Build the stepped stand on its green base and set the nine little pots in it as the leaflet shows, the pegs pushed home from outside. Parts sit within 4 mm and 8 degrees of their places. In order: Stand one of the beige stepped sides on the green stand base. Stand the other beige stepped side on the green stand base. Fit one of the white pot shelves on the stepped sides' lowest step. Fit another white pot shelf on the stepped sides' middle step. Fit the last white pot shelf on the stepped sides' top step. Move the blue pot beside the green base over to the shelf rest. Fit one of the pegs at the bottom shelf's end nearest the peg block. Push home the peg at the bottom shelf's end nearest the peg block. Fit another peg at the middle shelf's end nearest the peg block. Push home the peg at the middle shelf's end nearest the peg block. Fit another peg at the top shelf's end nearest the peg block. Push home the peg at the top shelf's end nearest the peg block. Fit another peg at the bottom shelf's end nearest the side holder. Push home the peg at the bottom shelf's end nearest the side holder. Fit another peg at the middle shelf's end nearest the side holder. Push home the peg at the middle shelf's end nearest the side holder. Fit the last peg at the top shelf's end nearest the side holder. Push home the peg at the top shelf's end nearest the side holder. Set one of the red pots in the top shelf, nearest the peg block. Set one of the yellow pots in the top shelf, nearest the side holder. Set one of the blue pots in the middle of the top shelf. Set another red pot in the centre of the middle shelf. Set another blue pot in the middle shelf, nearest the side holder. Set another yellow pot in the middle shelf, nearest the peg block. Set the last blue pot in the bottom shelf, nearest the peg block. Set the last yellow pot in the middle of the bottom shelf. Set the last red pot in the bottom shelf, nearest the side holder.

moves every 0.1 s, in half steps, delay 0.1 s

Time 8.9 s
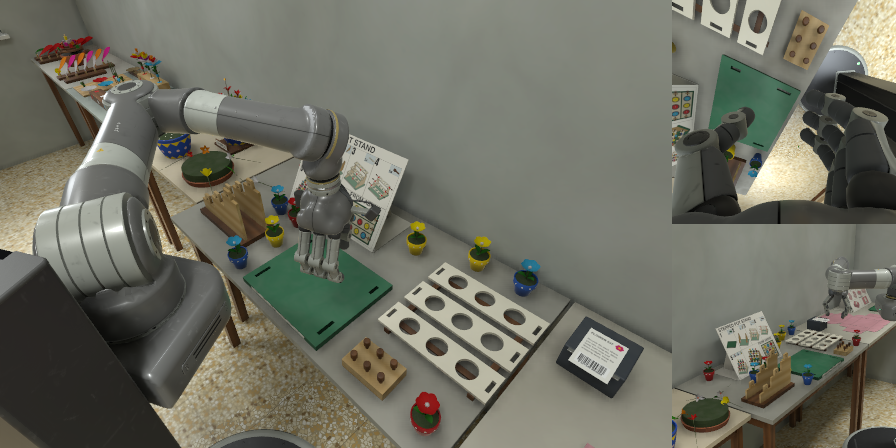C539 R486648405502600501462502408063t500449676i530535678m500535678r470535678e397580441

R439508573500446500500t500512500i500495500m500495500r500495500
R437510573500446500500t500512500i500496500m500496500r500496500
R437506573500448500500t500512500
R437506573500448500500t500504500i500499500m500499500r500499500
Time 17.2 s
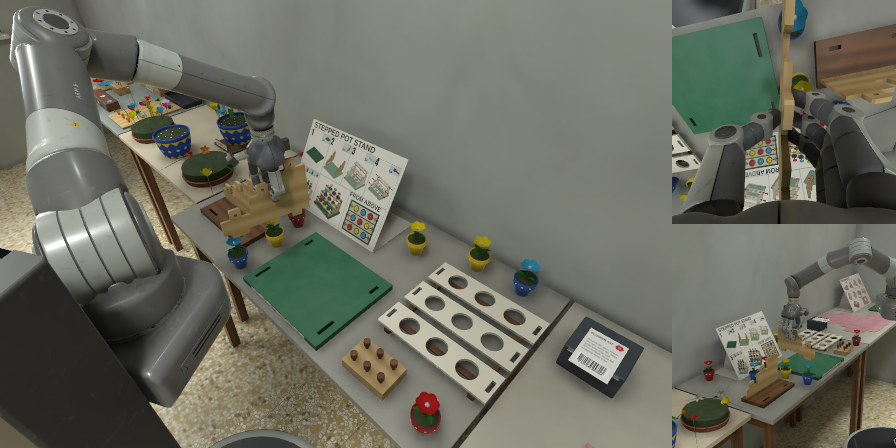C539 R447663482497600504448495585003t500486675i530513677m500513677r470513677e381545427

R523590485500480500500e528546532
R514580490499490498500
R509558493499494498500
R503530497
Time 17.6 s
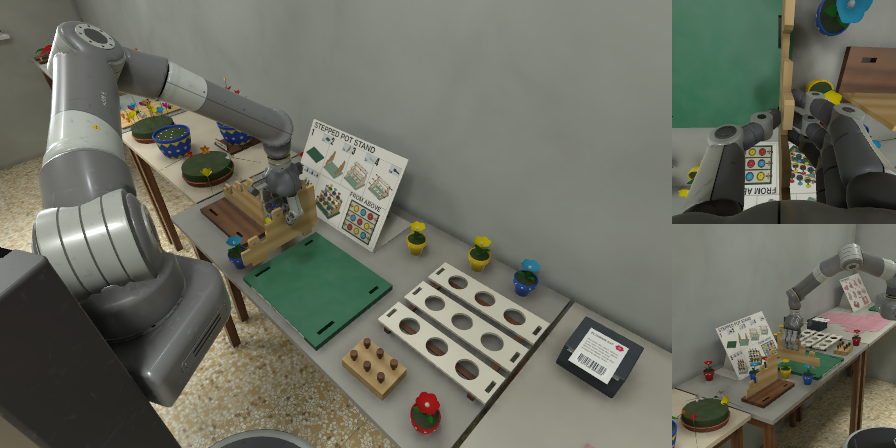C539 R453681479496600503434495575003t500486675i530513677m500513677r470513677e387554433

R500508500502500499500
hold
hold
hold
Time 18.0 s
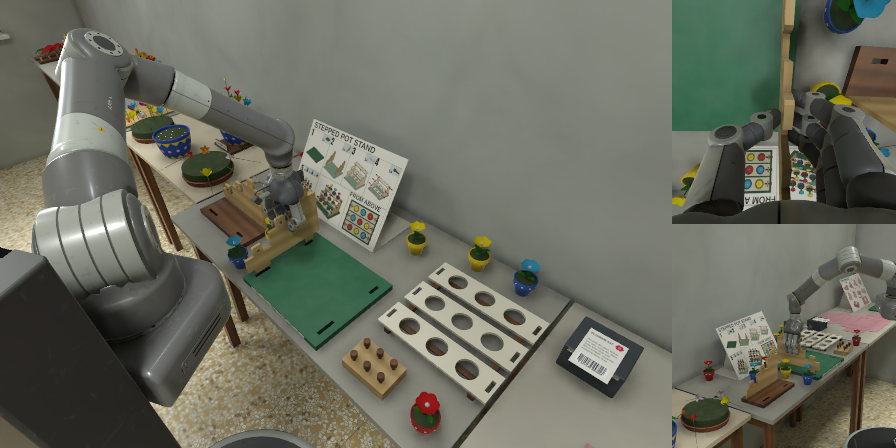C539 R453685478497600504433495574003t500486675i530513677m500513677r470513677e388556435

hold
R499508498
R499520498501500502500
R499524498
